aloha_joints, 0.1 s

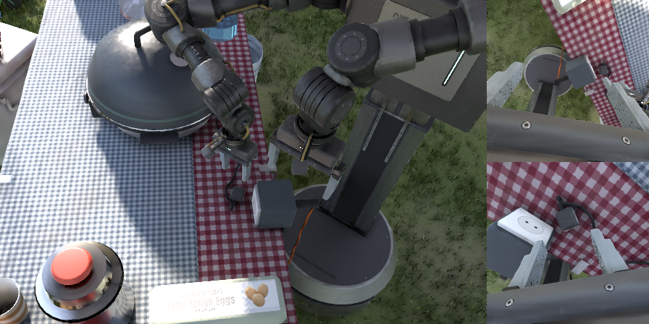R joints 74 48 -99 123 -72 -19 165, 387 -276 141, 1 9 -100, -6 -99 -9, 58. L joints 134 -17 -132 83 -37 48 -164, 508 -65 429, 0 0 -100, 0 -100 0, 110. Torso joints 812. Camera 1001 76 1106, -53 -29 -79, -56 83 7
[2.340, -0.288, -2.298, 1.441, -0.651, 0.837, -2.857, 1.00, 1.298, 0.845, -1.735, 2.150, -1.263, -0.331, 2.883, 0.53, 0.812]

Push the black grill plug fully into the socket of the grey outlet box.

[2.340, -0.290, -2.297, 1.441, -0.651, 0.837, -2.856, 1.00, 1.301, 0.738, -1.838, 2.055, -1.251, -0.323, 2.942, 0.53, 0.812]
